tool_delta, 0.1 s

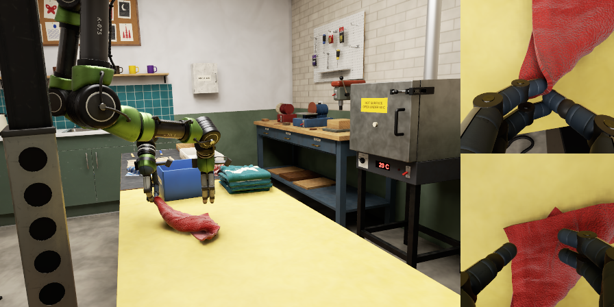R -90 336 1116, 0 100 0, 13 0 -99, 43, tips 0 -31 145, 12 30 147, -12 30 146. L -283 340 1144, 7 100 2, -1 2 -100, 0, tips 0 14 142, 12 1 145, -12 9 141. Base. Camera 1227, -1 17 99, 100 4 0

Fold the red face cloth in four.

R497491513500500496489t500504500i500497500m500498500 L500500500500500500501t500482491i500518490m500508495 B500500500
